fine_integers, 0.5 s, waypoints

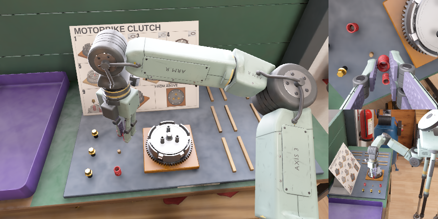R 605 251 118, 0 1 -100, -50 -87 -1, 17. Camera 225 178 590, 69 -7 -72, -9 -100 0
60542,25109,11844,-30288,8111,-41,1705

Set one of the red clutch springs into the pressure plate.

59664,15781,14514,-30332,8133,-7,1221
